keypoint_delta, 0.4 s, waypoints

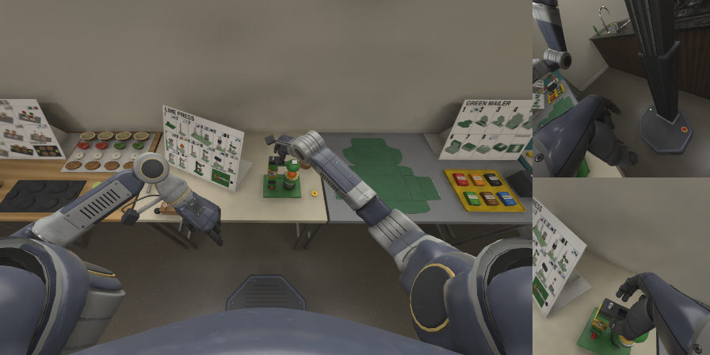R 46 608 476, -30 96 1, 3 -1 100, 39, tips 15 19 124, 23 74 126, 6 74 125, -10 40 66, -21 40 59. L -169 555 154, -7 98 -16, -91 1 42, 52, tips 15 -1 124, 15 -93 125, 7 -44 75, -10 -40 66, -21 -39 59. Base. Head 0 58. Camera 848, 0 85 53, 100 0 0

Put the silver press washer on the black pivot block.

R509470500500500496500500505t500500500i500500500m500500500r500500500l499500500 L470520542524498479487502527t501483483i501520482m500500500r500500500l500500500
